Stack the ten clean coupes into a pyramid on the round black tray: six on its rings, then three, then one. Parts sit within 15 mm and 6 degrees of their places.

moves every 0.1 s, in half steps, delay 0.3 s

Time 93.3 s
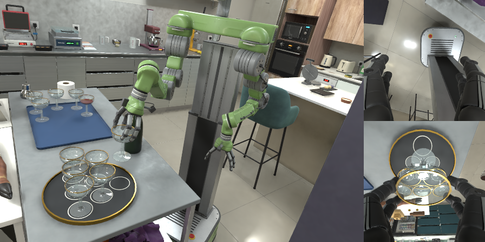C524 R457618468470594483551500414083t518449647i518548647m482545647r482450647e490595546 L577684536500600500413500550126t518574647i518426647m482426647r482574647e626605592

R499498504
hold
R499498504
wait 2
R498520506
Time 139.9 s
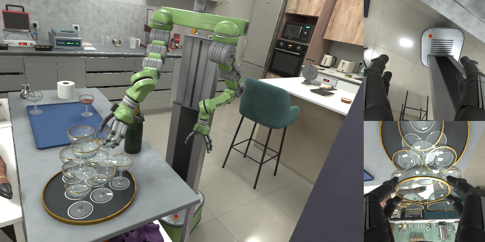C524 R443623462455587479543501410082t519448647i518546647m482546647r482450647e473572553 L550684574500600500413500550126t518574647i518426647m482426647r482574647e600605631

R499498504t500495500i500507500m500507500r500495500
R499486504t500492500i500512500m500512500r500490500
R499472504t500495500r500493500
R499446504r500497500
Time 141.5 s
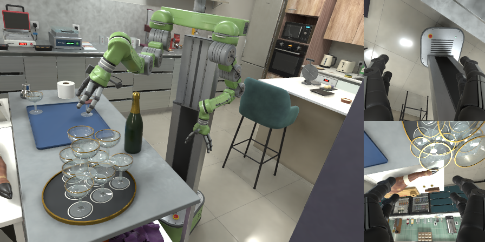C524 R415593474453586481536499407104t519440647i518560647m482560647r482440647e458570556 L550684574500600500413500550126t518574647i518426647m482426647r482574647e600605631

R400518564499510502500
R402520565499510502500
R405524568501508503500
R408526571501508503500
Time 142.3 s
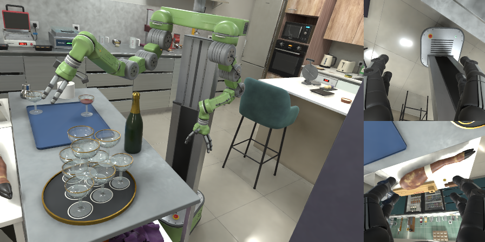C524 R374600500449585487525500403104t519440647i518560647m482560647r482440647e438582568 L550684574500600500413500550126t518574647i518426647m482426647r482574647e600605631

R416524580499508502500
R420526581501508503500
R423526585501508503500
R424524585499510502500
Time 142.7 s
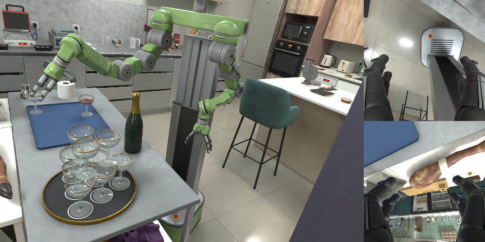C524 R356606515448585490518500402104t519440647i518560647m482560647r482440647e430587576 L550684574500600500413500550126t518574647i518426647m482426647r482574647e600605631

R426524588499510502500
R429526589499508502500
R431526592499508502500
R433524593499510502500
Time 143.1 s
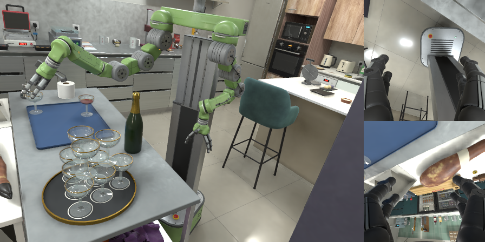C524 R339611532446584493512500401104t519440647i518560647m482560647r482440647e423590585 L550684574500600500413500550126t518574647i518426647m482426647r482574647e600605631

R436524594501510503500
R437524596501508503500
R441524598499508502500
R442526600499508502500
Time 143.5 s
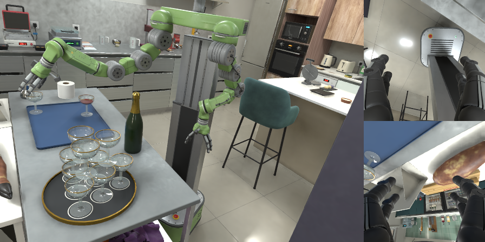C524 R324617550445584496506500400104t519440647i518560647m482560647r482440647e417593594 L550684574500600500413500550126t518574647i518426647m482426647r482574647e600605631

R445526599501508503500
R447526600501508503500
R449526601501510503500
R452528604499508502500
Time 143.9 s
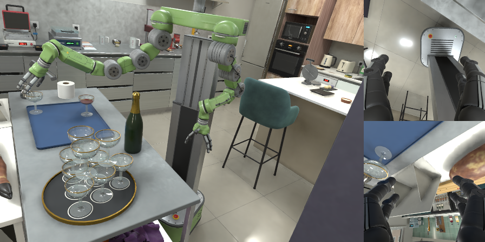C524 R311623570445583500500500400104t519440647i518560647m482560647r482440647e412594603 L550684574500600500413500550126t518574647i518426647m482426647r482574647e600605631

R456530603499508502500
R459534602499508504500
R462538599501508503500
R468540588501506503500
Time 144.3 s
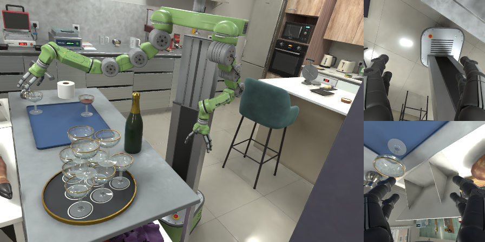C524 R300629591444583503494500400104t519440647i518560647m482560647r482440647e407593612 L550684574500600500413500550126t518574647i518426647m482426647r482574647e600605631

R474540571501506503500
R486536544
R496524518
R503512503
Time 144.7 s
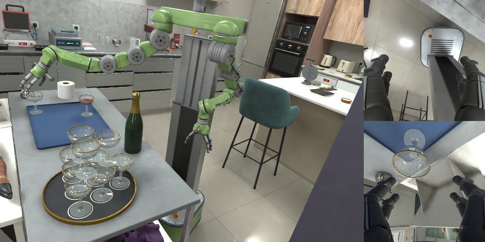C524 R291637611443582506489500401104t519440647i518560647m482560647r482440647e402591621 L550684574500600500413500550126t518574647i518426647m482426647r482574647e600605631

hold
hold
R502498501
hold
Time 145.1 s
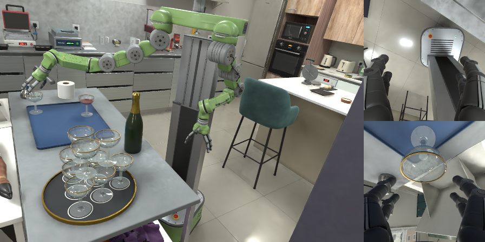C524 R289643617443582507488500401104t519440647i518560647m482560647r482440647e401590623 L550684574500600500413500550126t518574647i518426647m482426647r482574647e599605631

hold
hold
hold
R505496498
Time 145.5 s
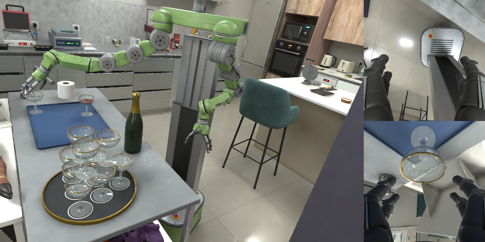C524 R289643617443582507488500401104t519440647i518560647m482560647r482440647e401590623 L550684574500600500413500550126t518574647i518426647m482426647r482574647e600605631

hold
R505498498
hold
hold
hold
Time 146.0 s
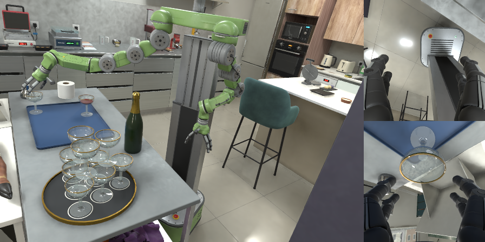C524 R289643617443582507488500401104t519440647i518560647m482560647r482440647e401590623 L550684574500600500413500550126t518574647i518426647m482426647r482574647e599605631

R504516501
R506534502
R506546502498500499500
R502542501t500503500i500498500m500498500r500502500
R502536501t500509500i500492500m500492500r500508500
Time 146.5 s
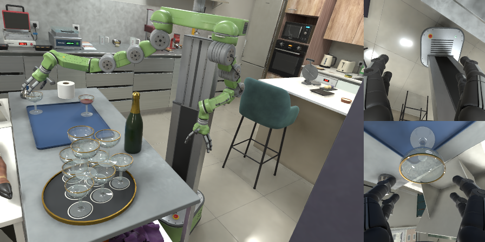C524 R289644616443582507488500401104t519440647i518560647m482560647r482440647e401590623 L550684574500600500413500550126t518574647i518426647m482426647r482574647e600605631

R502524501t500512500i500489500m500489500r500511500
Ri500489500m500488500r500511500
R504500499t500506500i500490500m500495500r500510500
Rt500494500i500501500m500501500r500504500
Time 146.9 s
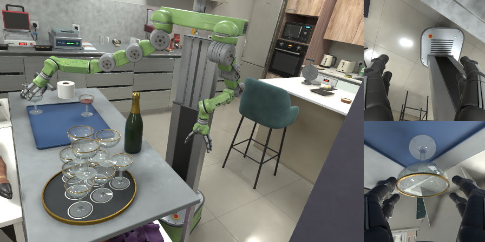C524 R289653617443582507488500401098t519443647i518558647m482557647r482442647e400589623 L550684574500600500413500550126t518574647i518426647m482426647r482574647e600605631

Rt500496500i500495500m500494500r500504500
Rt500503501i500486500m500485500r500513500
Rt500512500i500477498m500477498r500521498
R502486501t500512500i500479498m500478498r500523498
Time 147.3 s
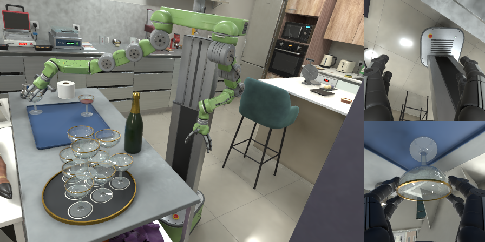C524 R289655616443582507488500401087t519448647i518550647m482551647r482451647e400589623 L550684574500600500413500550126t518574647i518426647m482426647r482574647e599605631

R504470501r500524498
R504444499
R505420498
R510398489
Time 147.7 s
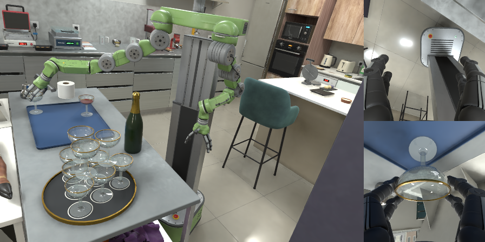C524 R289654616443582507488500401081t519449647i518546647m482547647r482451647e400589623 L550684574500600500413500550126t518574647i518426647m482426647r482574647e600605631

R518388481500496500500
R527388467500494500500
R533392455500494500500
R540400442500492500500
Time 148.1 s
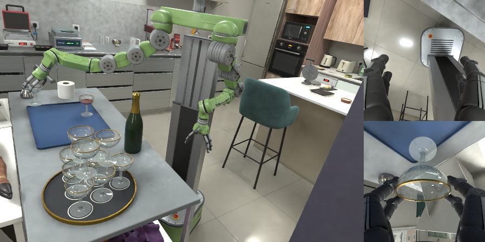C524 R290638615443582507488499401081t519449647i518546647m482547647r482451647e402592623 L550684574500600500413500550126t518574647i518426647m482426647r482574647e599605631

R545410433500490500500
R553420424501488498500
R559430419501488498500
R562436416500488500500
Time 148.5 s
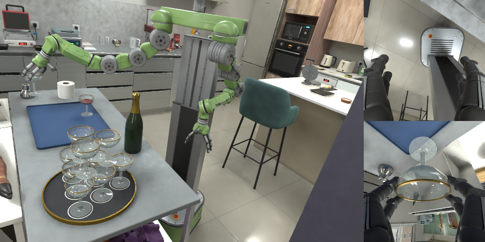C524 R297617606442582503493499400081t519449647i518546647m482547647r482451647e404591619 L550684574500600500413500550126t518574647i518426647m482426647r482574647e599605631

R565446415500488500500
R568452412500486500500
R571458409501486498500
R572464407501486498500
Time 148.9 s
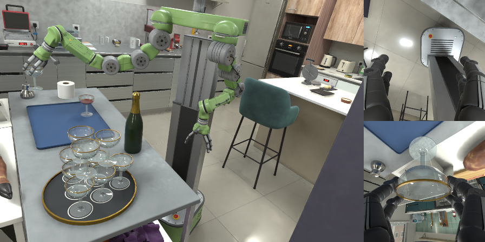C524 R308604589442582499501500400081t519449647i518546647m482547647r482451647e408591612 L550684574500600500413500550126t518574647i518426647m482426647r482574647e600605631

R572470407500486500500
R574474408500484500500
R575476410500484500500
R577478411500486500500
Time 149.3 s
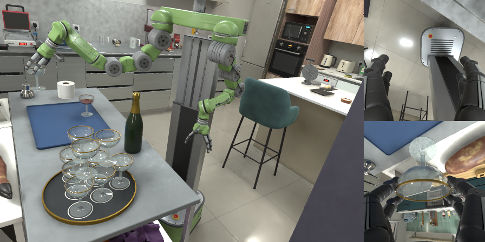C524 R322597571443582494511500401081t519449647i518546647m482547647r482451647e413590604 L550684574500600500413500550126t518574647i518426647m482426647r482574647e600605630

R577478411498486499500
R579480412499486497500
R578480413501486498500
R578480413500486500500
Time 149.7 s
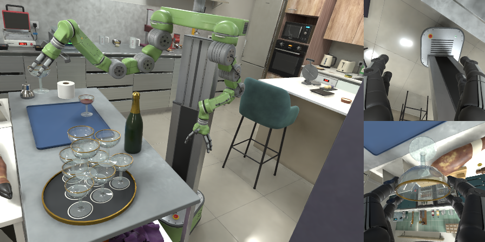C524 R337592552443581488521500402081t519449647i518546647m482547647r482451647e419590596 L550684574500600500413500550126t518574647i518426647m482426647r482574647e600605630

R578480413500484500500
R577480415500484500500
R579480416500486500500
R579480416498486499500
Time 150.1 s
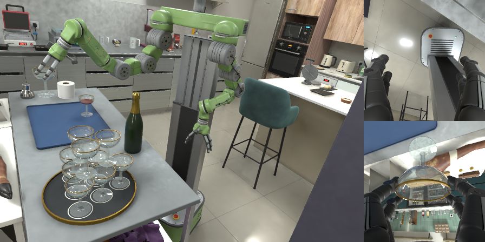C524 R352589533445582482531500405081t519449647i518546647m482547647r482451647e426588587 L550684574500600500413500550126t518574647i518426647m482426647r482574647e600605630

R581480417498484499500
R580480419500484500500
R582480419500486500500
R582480419498486499500
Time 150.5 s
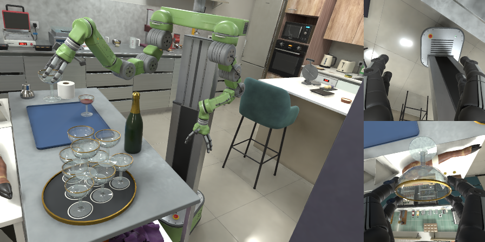C524 R368585515447582477541500409081t519449647i518546647m482547647r482451647e433585578 L550684574500600500413500550126t518574647i518426647m482426647r482574647e600605630

R582480419498486499500
R584480422500484500500
R584480422500484500500
R584482422498484499500
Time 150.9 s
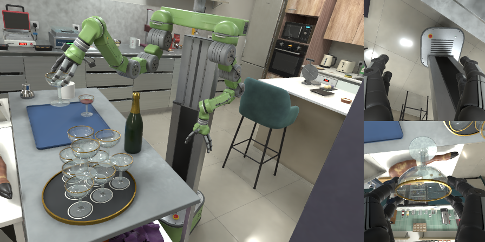C524 R385582498450582472549500413081t519449647i518546647m482547647r482451647e441580570 L550684574500600500413500550126t518574647i518426647m482426647r482574647e600605630

R585484422498486499500
R587486425498486499500
R587488425497484501500
R587490425497484501500
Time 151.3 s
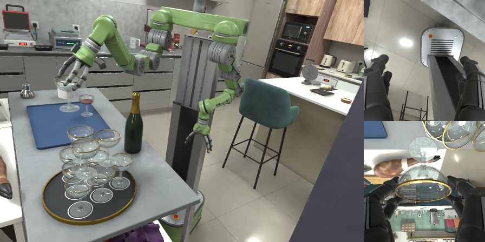C524 R402579481454582467558500419081t519449647i518546647m482547647r482451647e449573562 L550684574500600500413500550126t518574647i518426647m482426647r482574647e600605630

R584496426498486499500
R576504436498486499500
R563514448498488499500
R539520469
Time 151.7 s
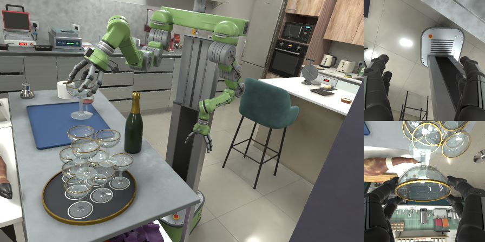C524 R419577465457582462566500425081t519449647i518546647m482547647r482451647e458565555 L550684574500600500413500550126t518574647i518426647m482426647r482574647e600605630

R515520488
R500514500500498500500
hold
R496496505
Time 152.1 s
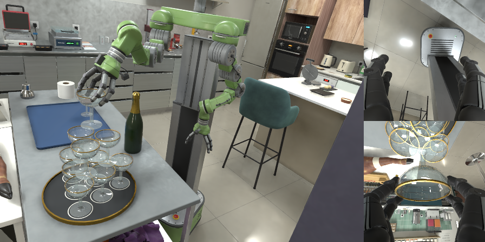C524 R431580455459582460571500429081t519449647i518546647m482547647r482451647e464558551 L550684574500600500413500550126t518574647i518426647m482426647r482574647e600605631

R500498506498500499500
hold
hold
R499496504
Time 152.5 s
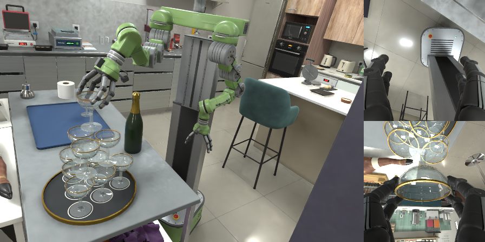C524 R431582455460582459571500430081t519449647i518546647m482547647r482451647e464559551 L550684574500600500413500550126t518574647i518426647m482426647r482574647e600605631

hold
R496498505
R495498507
R495498507
hold
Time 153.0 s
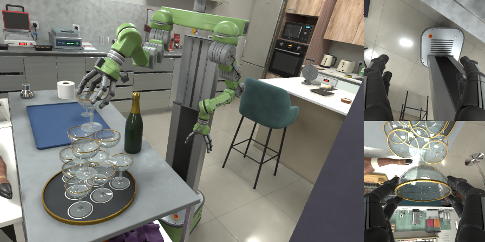C524 R431582455460582459571500430081t519449647i518546647m482547647r482451647e464560551 L550684574500600500413500550126t518574647i518426647m482426647r482574647e600605631

hold
hold
R501514504
R501530504
R501540504
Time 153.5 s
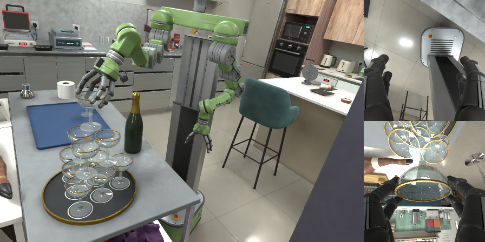C524 R430582455460582459571500430081t519449647i518546647m482547647r482451647e464560552 L550684574500600500413500550126t518574647i518426647m482426647r482574647e600605631

R501536504
R501530504
R499520504t499508500i500485499m500484499r500518499
R499510504t500503500i500495500m500495500r500506500
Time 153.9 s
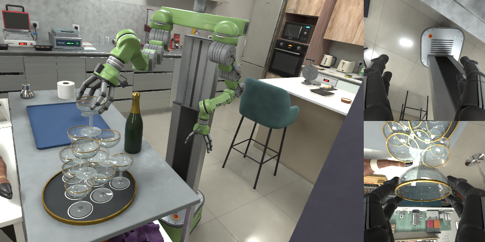C524 R430588455460582459571500430081t519449647i518546647m482547647r482451647e464564552 L550684574500600500413500550126t518574647i518426647m482426647r482574647e600605631

Rt500499500i500501500m500501500r500499500
R501500504t500499500i500501500m500501500r500499500
Rt500498500i500501500m500501500r500498500
Rt500498500i500502500m500502500r500498500
